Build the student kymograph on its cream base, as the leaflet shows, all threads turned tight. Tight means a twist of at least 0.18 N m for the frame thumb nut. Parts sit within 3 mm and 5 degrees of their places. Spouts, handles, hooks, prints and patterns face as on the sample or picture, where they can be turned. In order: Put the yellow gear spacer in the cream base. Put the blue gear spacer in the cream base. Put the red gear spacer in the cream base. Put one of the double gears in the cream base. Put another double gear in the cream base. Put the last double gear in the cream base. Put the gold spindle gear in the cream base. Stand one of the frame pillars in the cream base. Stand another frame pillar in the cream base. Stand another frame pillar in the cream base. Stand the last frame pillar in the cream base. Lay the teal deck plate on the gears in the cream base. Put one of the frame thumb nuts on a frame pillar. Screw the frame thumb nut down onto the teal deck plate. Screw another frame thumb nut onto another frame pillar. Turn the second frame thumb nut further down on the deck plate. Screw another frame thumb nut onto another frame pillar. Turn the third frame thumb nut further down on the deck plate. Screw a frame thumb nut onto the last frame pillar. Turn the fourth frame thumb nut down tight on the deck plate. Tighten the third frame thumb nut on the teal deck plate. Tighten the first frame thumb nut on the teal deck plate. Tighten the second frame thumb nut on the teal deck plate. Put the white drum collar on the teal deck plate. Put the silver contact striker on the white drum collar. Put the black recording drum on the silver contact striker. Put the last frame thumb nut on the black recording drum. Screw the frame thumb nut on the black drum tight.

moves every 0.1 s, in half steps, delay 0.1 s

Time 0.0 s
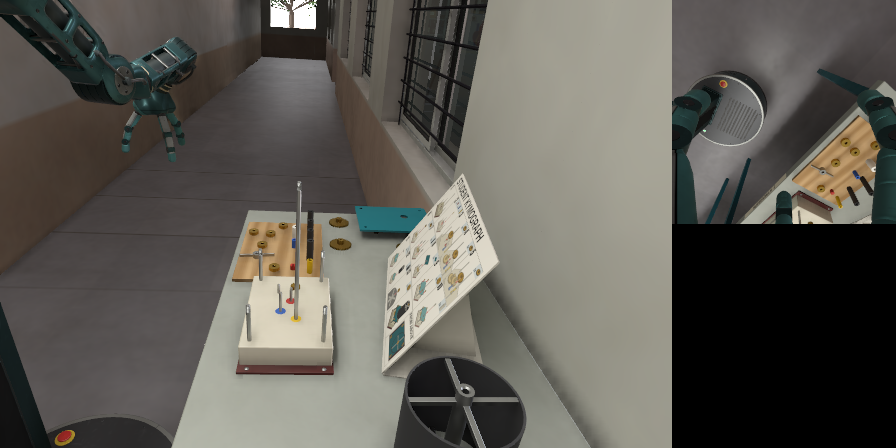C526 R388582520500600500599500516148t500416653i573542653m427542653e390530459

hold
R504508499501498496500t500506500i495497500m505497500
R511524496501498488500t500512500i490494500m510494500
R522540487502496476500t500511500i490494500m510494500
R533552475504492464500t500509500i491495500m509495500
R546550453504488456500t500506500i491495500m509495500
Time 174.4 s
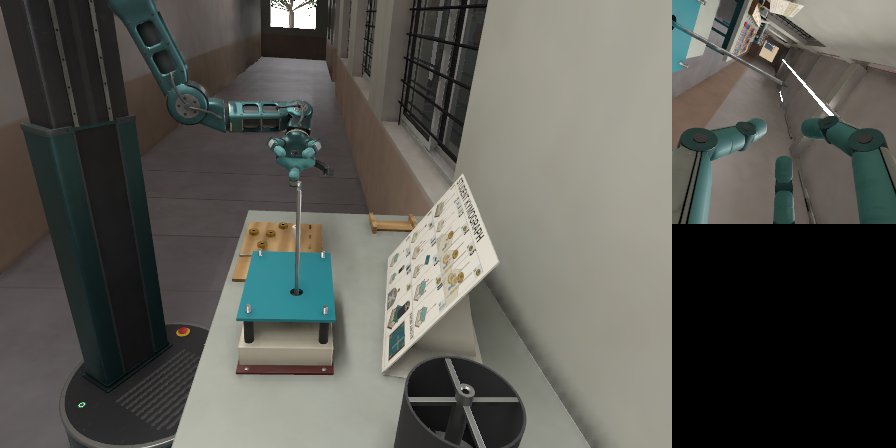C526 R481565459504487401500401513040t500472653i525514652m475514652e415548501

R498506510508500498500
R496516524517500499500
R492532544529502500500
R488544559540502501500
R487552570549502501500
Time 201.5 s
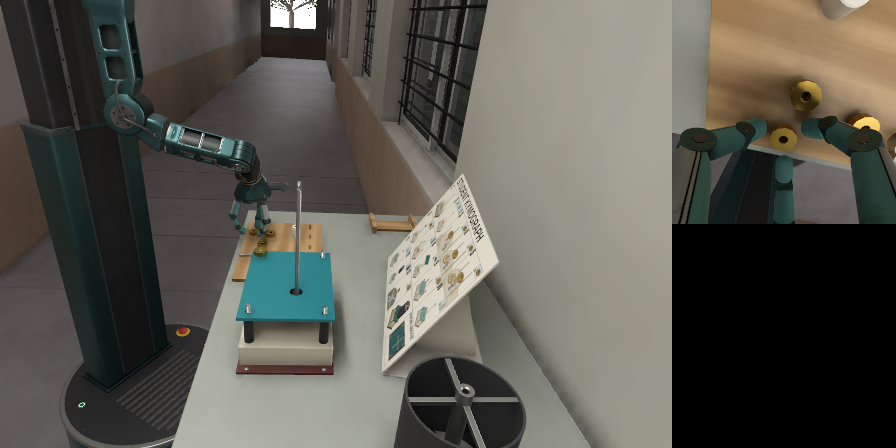C526 R448637517500600500479500402040t500472652i524514653m476514653e385553492

hold
hold
Rt500503500i497498500m503498500
Rt500505500i495497500m505497500
Rt500505500
Rt500505500i495497500m505497500
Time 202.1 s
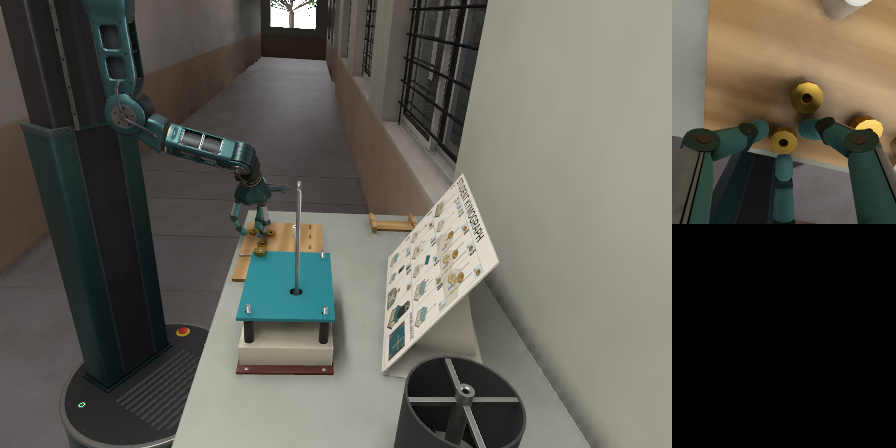C526 R448637517500600500479500402031t500476652i521512653m479512653e385553492

Rt500505500i495497500m505497500
Rt500505500i495497500m505497500
Rt500505500i495497500m505497500
Rt500502499i496497498m504498498
R500502500t500505497i492495495m508495495
Rt500509495i488493492m512493492
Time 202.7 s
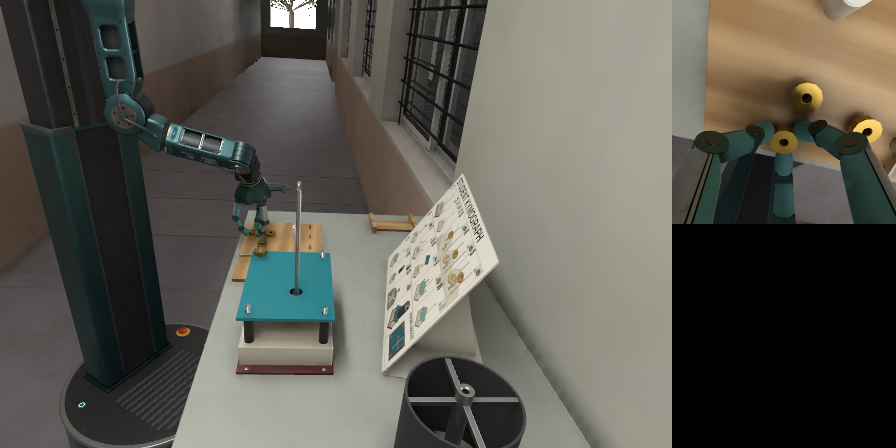C526 R448637517500600500479500402023t500480653i517510654m483510653e385553492

R500498500i488493494m512493494
R500490500i489494494
R502478499t500508497
R510462489500502500500i489494495
R519452475500504500500
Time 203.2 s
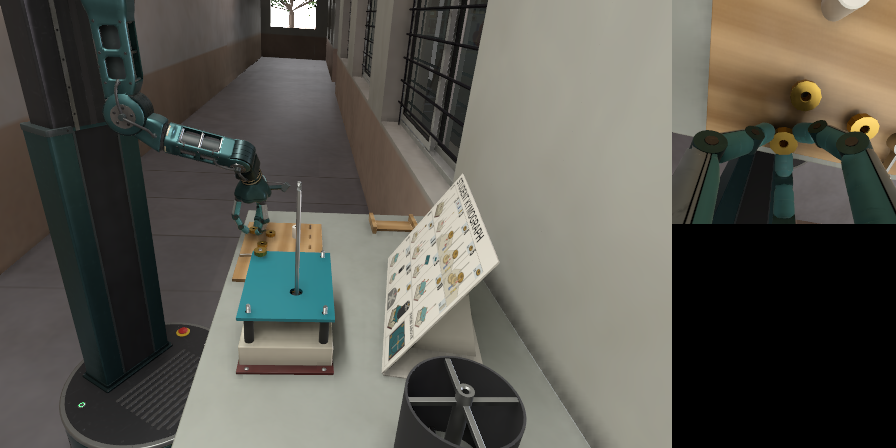C526 R449634517500600500479500402021t500481652i516509652m483510653e383553492

R534448455500508500500
R550450437498514501500
R560452425498522501500
R564456421500528500500
R566458420500534500500
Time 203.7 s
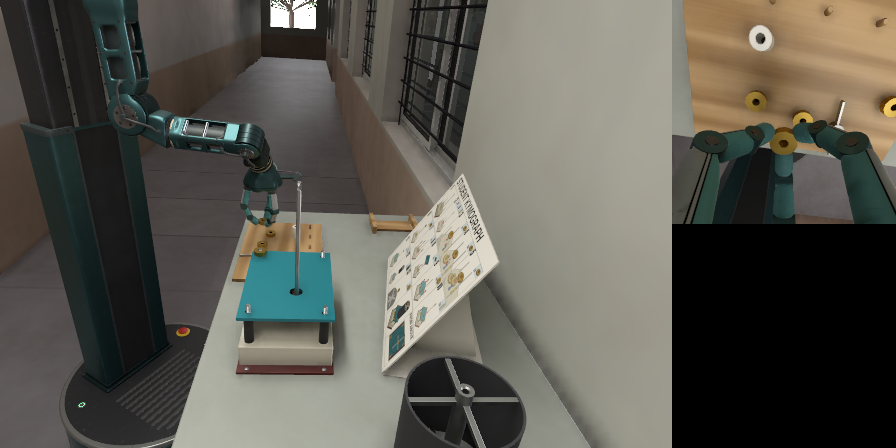C526 R461620502500600500466500406021t500481652i516509652m483510653e391553492

R567460417498536501500
R566462416498532501500
R566466414497528499500
R566468414499524498500
R564470415500520500500
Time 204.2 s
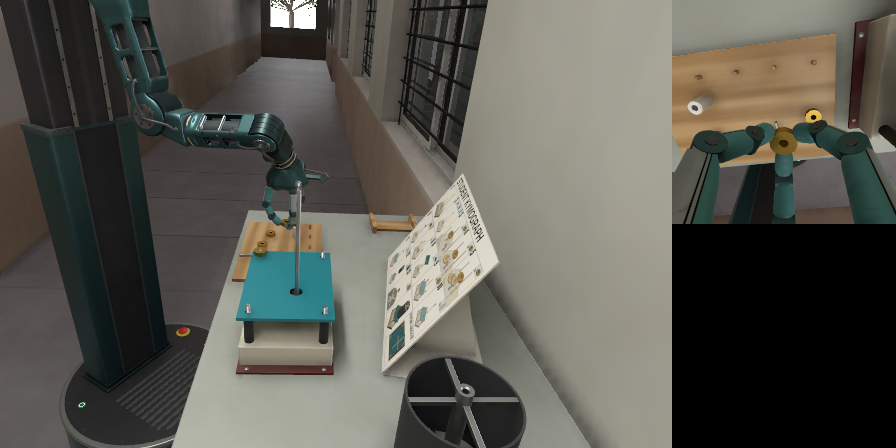C526 R477611481500600500442500419021t500481652i516509652m483510653e404551487

R560470412498518501500
R557470409497514499500
R553472411499512498500
R549474417500510500500
R537480438500508500500
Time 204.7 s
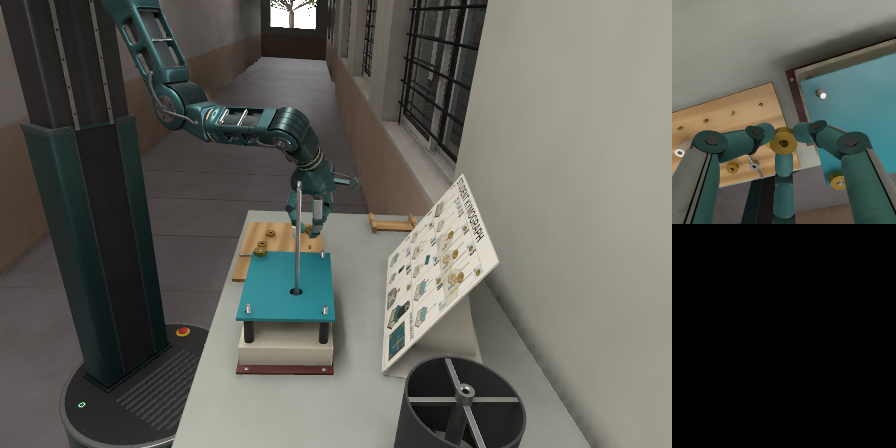C526 R494603455500600500429500429021t500481652i516509652m483510653e425541471

R525486459
R511494481
hold
R498500501
hold
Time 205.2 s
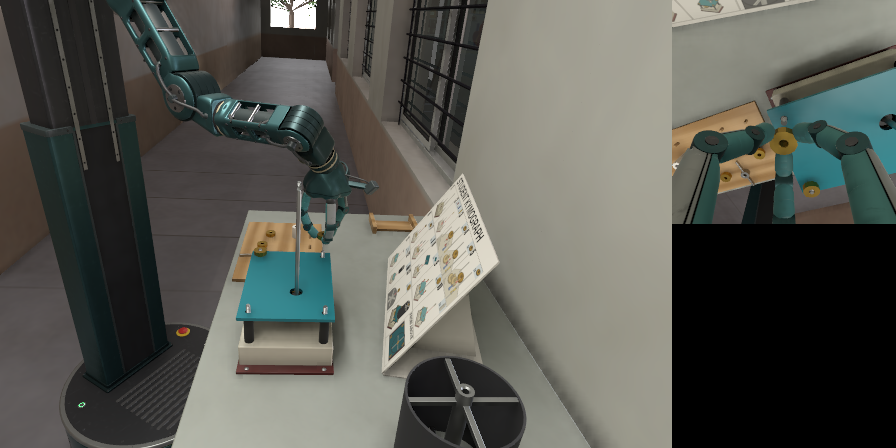C526 R499600448500600500427500431021t500481652i516509652m483510653e429537468

R500502500
R502514499498502501500
R502526499
R500530500501500502500
R501528502
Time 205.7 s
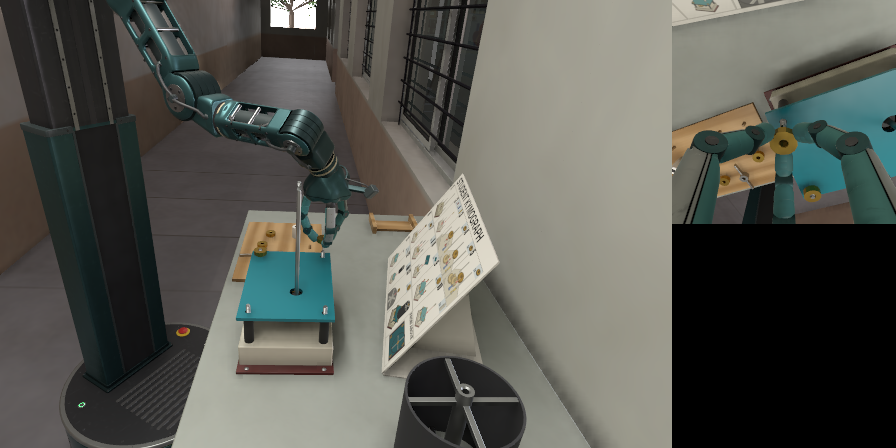C526 R499604447499600500427499432021t500481652i516509652m483510653e430537467

R500524500
R500520500
R500514500
R500510500
hold
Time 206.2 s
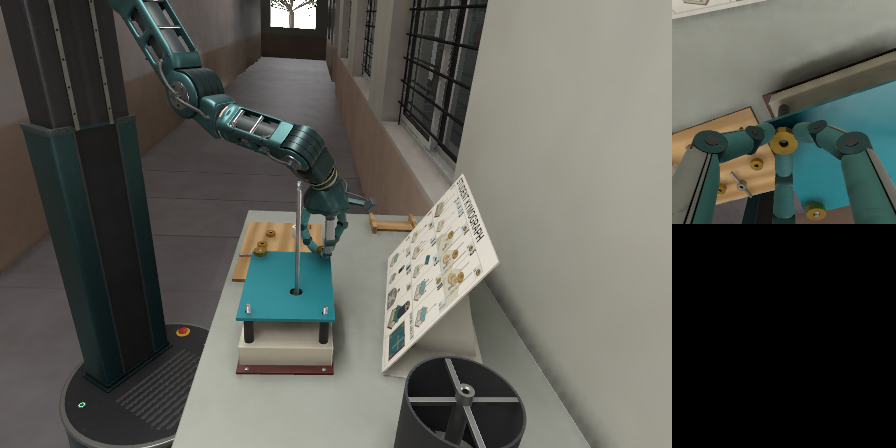C526 R499610447499600500427499432021t500481652i516509652m483510653e431536467

hold
R500502500500520500500
R500502500500544500500i489495495m512492494
R500502500500572500500
R500502500500594500500
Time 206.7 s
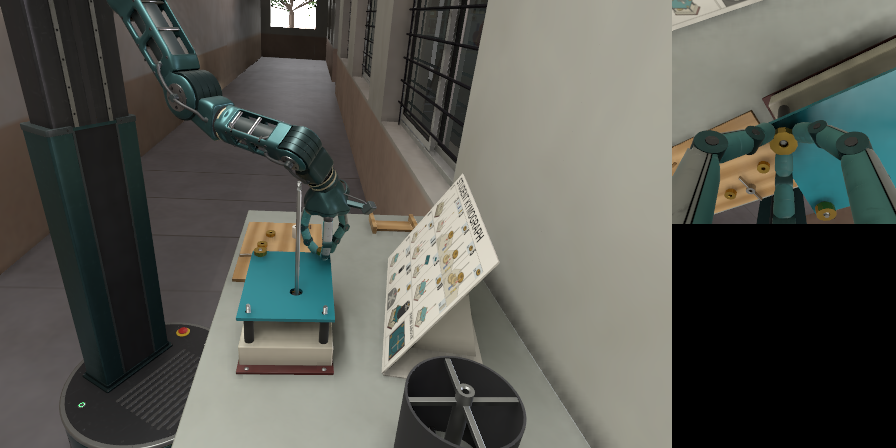C526 R499610447499600501414499449021t500481652i516509652m483510653e427539470

R500502500500600500500
R501502502498596501500
R501500502499564498500
R503500501499526498500
Ri489495495m512492494
